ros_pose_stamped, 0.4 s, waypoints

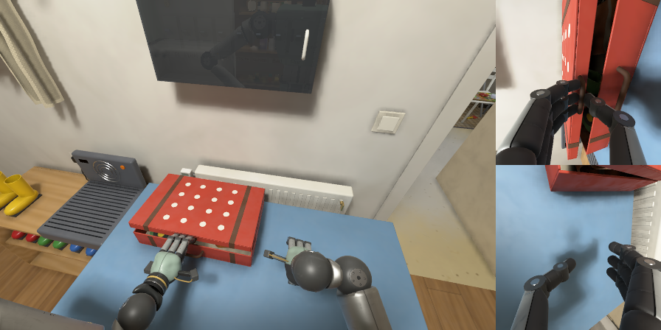R 464 -52 111, 47 6 -88, 88 -7 46, 49, tips 0 -13 145, 23 54 147, 0 54 147, -23 54 147. L 455 293 125, 94 1 -33, -33 0 -94, 4, tips 0 16 144, 23 -6 146, 0 -6 147, -23 -6 147. Base. Head 12 41. Camera 136 19 774, 74 16 -66, 21 -98 0
right_pose: {position: {x: 0.4644, y: -0.0516, z: 0.1112}, orientation: {x: 0.704, y: 0.667, z: 0.198, w: 0.142}}
right_gripper: {position: 0.0494}
right_thumb: {thumb_x: 0.0000, thumb_y: -0.0130, thumb_z: 0.1445}
right_index: {index_x: 0.0230, index_y: 0.0543, index_z: 0.1466}
right_middle: {middle_x: 0.0000, middle_y: 0.0541, middle_z: 0.1471}
right_ring: {ring_x: -0.0230, ring_y: 0.0537, ring_z: 0.1470}
left_pose: {position: {x: 0.4550, y: 0.2925, z: 0.1254}, orientation: {x: -0.578, y: 0.574, z: -0.408, w: 0.412}}
left_gripper: {position: 0.0040}
left_thumb: {thumb_x: 0.0000, thumb_y: 0.0158, thumb_z: 0.1445}
left_index: {index_x: 0.0230, index_y: -0.0055, index_z: 0.1461}
left_middle: {middle_x: 0.0000, middle_y: -0.0059, middle_z: 0.1468}
left_ring: {ring_x: -0.0230, ring_y: -0.0056, ring_z: 0.1470}
base: {forward: 0.0000, left: 0.0000, turn_left: 0.000}
head: {pan: 0.209, tilt: 0.717}

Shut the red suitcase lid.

right_pose: {position: {x: 0.4645, y: -0.0522, z: 0.1112}, orientation: {x: 0.700, y: 0.670, z: 0.201, w: 0.143}}
right_gripper: {position: 0.0498}
right_thumb: {thumb_x: 0.0000, thumb_y: -0.0132, thumb_z: 0.1446}
right_index: {index_x: 0.0230, index_y: 0.0539, index_z: 0.1467}
right_middle: {middle_x: 0.0000, middle_y: 0.0536, middle_z: 0.1471}
right_ring: {ring_x: -0.0230, ring_y: 0.0535, ring_z: 0.1471}
left_pose: {position: {x: 0.4530, y: 0.2921, z: 0.1054}, orientation: {x: -0.590, y: 0.588, z: -0.390, w: 0.392}}
left_gripper: {position: 0.0000}
left_thumb: {thumb_x: 0.0000, thumb_y: 0.0041, thumb_z: 0.1395}
left_index: {index_x: 0.0230, index_y: -0.0002, index_z: 0.1440}
left_middle: {middle_x: 0.0000, middle_y: -0.0045, middle_z: 0.1463}
left_ring: {ring_x: -0.0230, ring_y: -0.0025, ring_z: 0.1453}
base: {forward: -0.0006, left: -0.0003, turn_left: 0.000}
